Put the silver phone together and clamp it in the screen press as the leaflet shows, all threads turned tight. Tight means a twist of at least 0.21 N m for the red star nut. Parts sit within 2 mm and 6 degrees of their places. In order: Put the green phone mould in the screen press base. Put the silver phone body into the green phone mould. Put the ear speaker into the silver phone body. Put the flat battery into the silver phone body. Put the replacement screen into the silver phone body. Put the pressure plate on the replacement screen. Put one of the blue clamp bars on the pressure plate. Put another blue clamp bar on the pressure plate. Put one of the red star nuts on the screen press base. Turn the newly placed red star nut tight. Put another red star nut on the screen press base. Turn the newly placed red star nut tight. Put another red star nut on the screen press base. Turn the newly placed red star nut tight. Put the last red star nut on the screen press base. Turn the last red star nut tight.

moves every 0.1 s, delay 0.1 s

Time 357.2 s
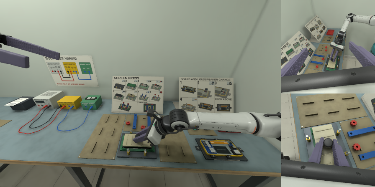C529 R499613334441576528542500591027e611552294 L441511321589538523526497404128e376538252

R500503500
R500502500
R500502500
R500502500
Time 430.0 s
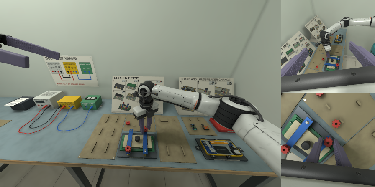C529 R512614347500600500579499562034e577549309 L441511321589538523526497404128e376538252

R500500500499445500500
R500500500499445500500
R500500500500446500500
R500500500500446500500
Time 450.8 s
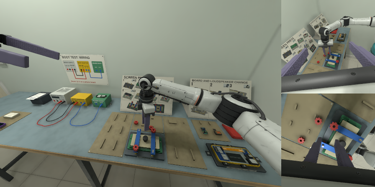C529 R512606347500600500519500402040e579547307 L441511321589538523526497404128e377538255

B500500566
B500500565
L500500500 B500500559
B500500549
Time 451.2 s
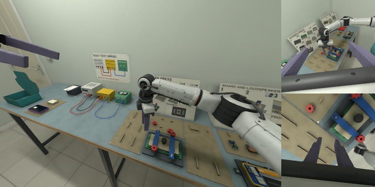C529 R512606347500600500519500402040e578547307 L441511321589538523526497404128e377538255

B500500535
R501500500 B500500519
L502500501
R502500500
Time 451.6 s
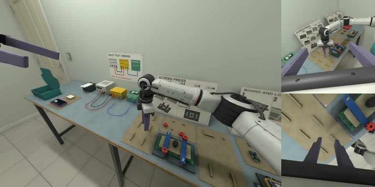C529 R512606347500600500519500402040e576547309 L441511321589538523526497404128e377538253

hold
hold
hold
R507500503500489500503
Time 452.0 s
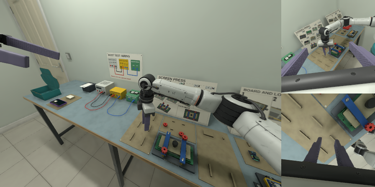C529 R512606347500600500519500402040e576547309 L441511321589538523526497404128e376538252

R514500507500476500500
R520502511500466500500
R523504513500459500500
R525506513500456500500
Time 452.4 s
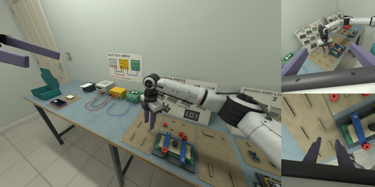C529 R519607350500600500556500417043e580547308 L441511321589538523526497404128e377538253

R525507513500455500500
R525507513501455500500
R525507513501456500500
R525508513500456500500
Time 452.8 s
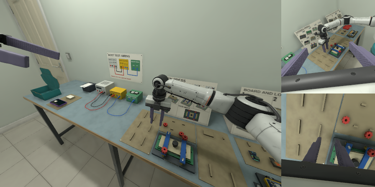C529 R530610356500600500596500472043e586548307 L441511321589538523526497404128e377538252

R524508513500455500500
R525509513500455500500
R525510513500456500500
R523511512501460500500
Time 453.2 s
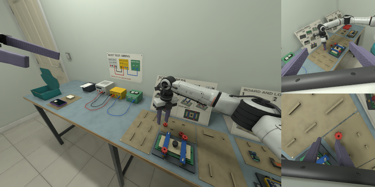C529 R540613361500600500595500531043e590549305 L441511321589538523526497404128e377538252

R519511510501466500500
R512510506500477500500
R506508503500488500500
R502504501500495500500
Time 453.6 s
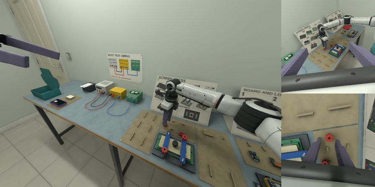C529 R548618365500600500567500574043e592550304 L441511321589538523526497404128e376538252

R501501501
hold
hold
R497508502500500500495
R495515503
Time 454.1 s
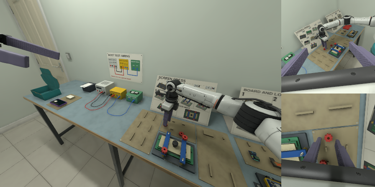C529 R549619366500600500565500576043e592551304 L441511321589538523526497404128e377538252

R496514503
R498509502501500500495
R500504500
R501502500500500500500
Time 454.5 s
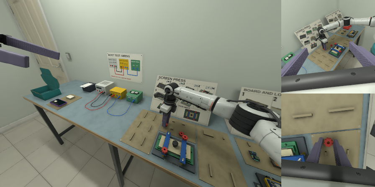C529 R547624367500600500565500576033e590553305 L441511321589538523526497404128e377538252

hold
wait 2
R500499500500500500495
hold
R500500500
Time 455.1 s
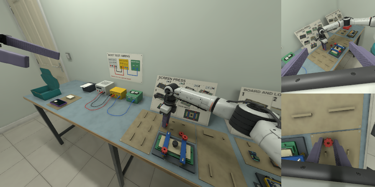C529 R547625367500600500565500576033e590553305 L441511321589538523526497404128e377538253

hold
R500500500500500500495
hold
R500500500500500500495
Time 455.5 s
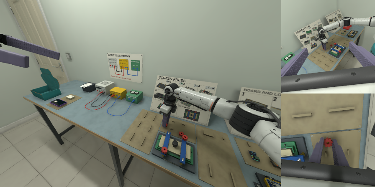C529 R547625367500600500565500576026e590553305 L441511321589538523526497404128e377538253

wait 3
R500488500
R500476499500499500500
R501471495500492500500
R501473489500483500500
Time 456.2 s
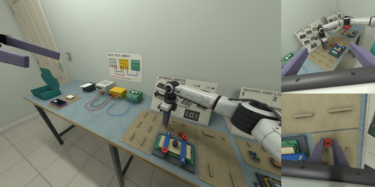C529 R548620367500600500564500577026e591551305 L441511321589538523526497404128e377538252

R500480482500471500500
R501487476499460500500
R502491473499456500500
R502493472499456500500
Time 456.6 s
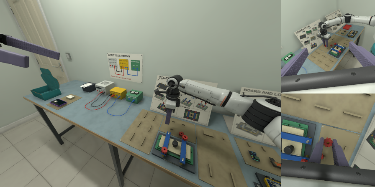C529 R548610359500600501526499597026e597547303 L441511321589538523526497404128e377538253

R501494472499455500500
R501495473499455500500
R502495473499456499500
R502496473499456499500
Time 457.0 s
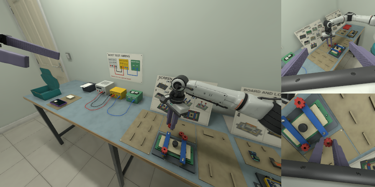C529 R548608347500600501458499591026e606547298 L441511321589538523526497404128e377538253

R501496473499455500500
R501497473499455500500e513496491
R501498473499455500500
R501498473499455500500
